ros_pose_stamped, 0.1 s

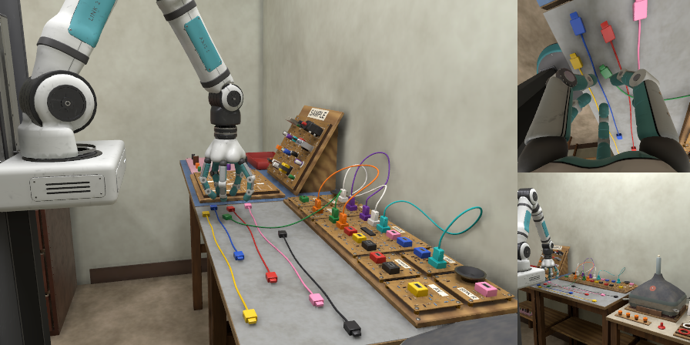R 413 177 76, -2 2 -100, 34 -94 -3, 64, tips 0 -30 147, 29 -10 146, 36 49 147, -17 24 146, -29 -10 147. Base. Camera 237 -888 373, 24 95 -22, 97 -24 0
pose: {position: {x: 0.4135, y: 0.1767, z: 0.0758}, orientation: {x: -0.985, y: -0.171, z: 0.008, w: 0.012}}
gripper: {position: 0.0645}
thumb: {thumb_x: 0.0000, thumb_y: -0.0303, thumb_z: 0.1467}
index: {index_x: 0.0289, index_y: -0.0097, index_z: 0.1465}
middle: {middle_x: 0.0356, middle_y: 0.0491, middle_z: 0.1469}
ring: {ring_x: -0.0174, ring_y: 0.0242, ring_z: 0.1465}
little: {little_x: -0.0285, little_y: -0.0097, little_z: 0.1468}
base: {forward: 0.0000, left: 0.0000, turn_left: 0.000}

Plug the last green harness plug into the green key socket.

pose: {position: {x: 0.4222, y: 0.1745, z: 0.0668}, orientation: {x: -0.989, y: -0.150, z: 0.002, w: 0.005}}
gripper: {position: 0.0579}
thumb: {thumb_x: 0.0000, thumb_y: -0.0302, thumb_z: 0.1467}
index: {index_x: 0.0295, index_y: -0.0100, index_z: 0.1470}
middle: {middle_x: 0.0286, middle_y: 0.0401, middle_z: 0.1469}
ring: {ring_x: -0.0173, ring_y: 0.0242, ring_z: 0.1465}
little: {little_x: -0.0284, little_y: -0.0097, little_z: 0.1469}
base: {forward: -0.0001, left: 0.0000, turn_left: 0.000}
